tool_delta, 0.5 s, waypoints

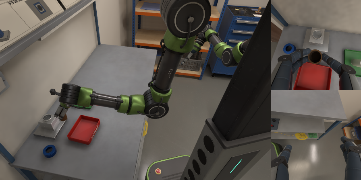R 375 672 1166, -53 79 30, 15 -26 95, 126, tips 0 -75 146, 12 74 147, -12 74 147. L -350 652 571, -52 85 4, 12 3 99, 27, tips 0 22 144, 12 -22 146, -12 -23 146. Base. Camera 796, 1 66 75, 100 -2 0

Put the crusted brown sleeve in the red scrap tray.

R500500500500500500500 L412503490493496516485t500482494i500516494m500517494 B500500500
